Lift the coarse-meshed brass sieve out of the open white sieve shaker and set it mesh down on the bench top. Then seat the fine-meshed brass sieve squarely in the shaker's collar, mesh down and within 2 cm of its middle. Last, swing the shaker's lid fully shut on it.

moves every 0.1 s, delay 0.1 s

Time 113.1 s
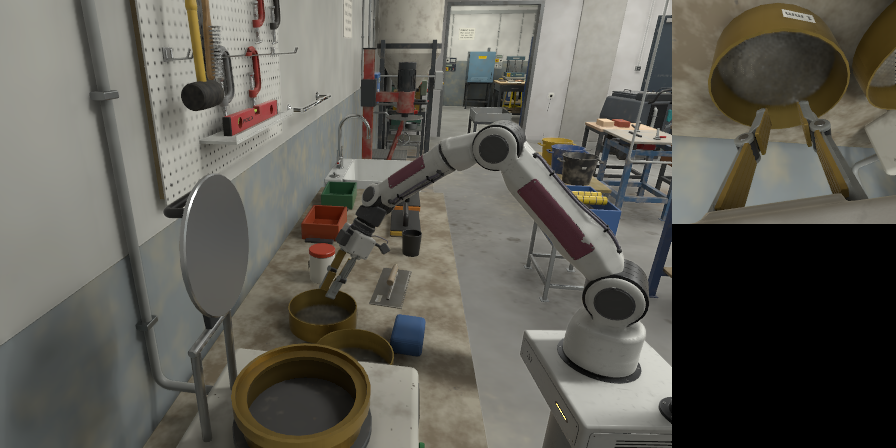C522 R492653522451585480537499407036

R478500547501508501500
R484500534501507501500
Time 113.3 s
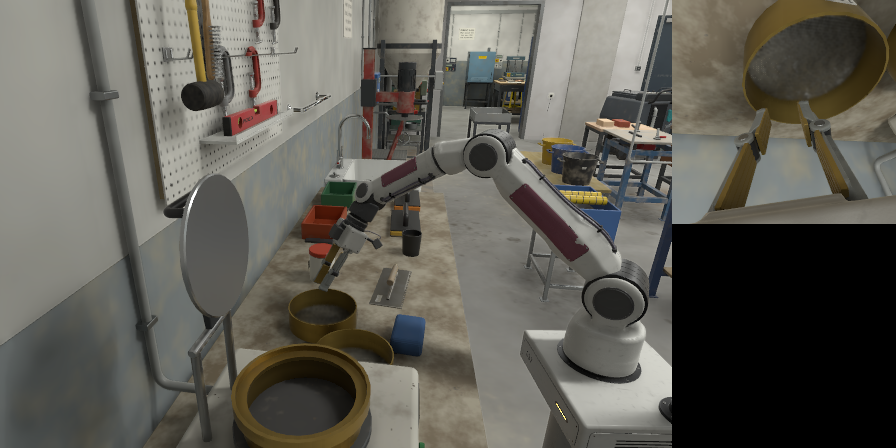C522 R488653532451585482532499405036

R490501523
R494500512
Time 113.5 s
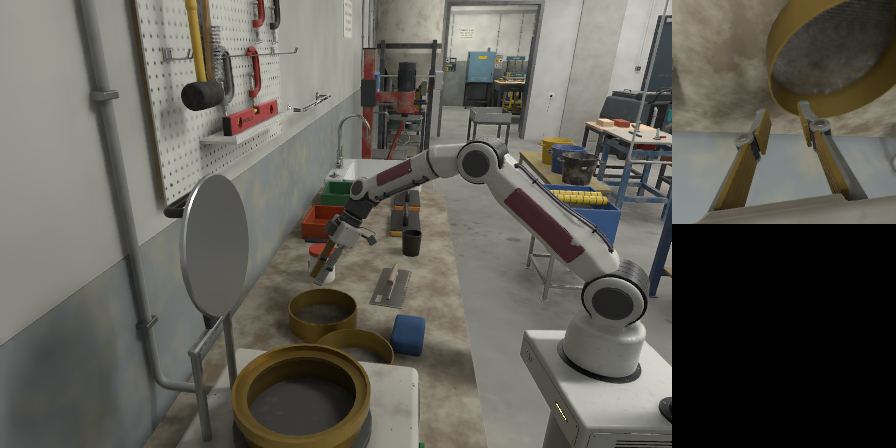C522 R485653538450585485528499404036

hold
hold
